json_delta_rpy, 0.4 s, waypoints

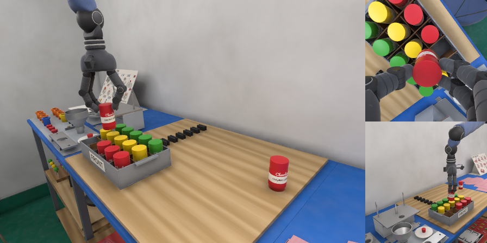R 526 119 219, 1 0 -100, -82 57 -1, 36, tips 0 -30 176, 15 29 178, -15 28 177. Base. Camera 373 -635 388, 49 81 -32, 85 -53 -5

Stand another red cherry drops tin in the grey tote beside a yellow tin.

{"arm": {"position": {"x": -43.1, "y": 19.3, "z": -16.8}, "rotation": {"roll": 0.1, "pitch": 0.6, "yaw": 0.0}, "grip": 0.14, "thumb": {"thumb_x": 0.0, "thumb_y": 11.9, "thumb_z": -3.2}, "index": {"index_x": 0.0, "index_y": -10.4, "index_z": -2.6}, "middle": {"middle_x": 0.0, "middle_y": -8.8, "middle_z": -2.2}}, "base": {"forward": 0.0, "left": -0.1, "turn_left": 0.0}}
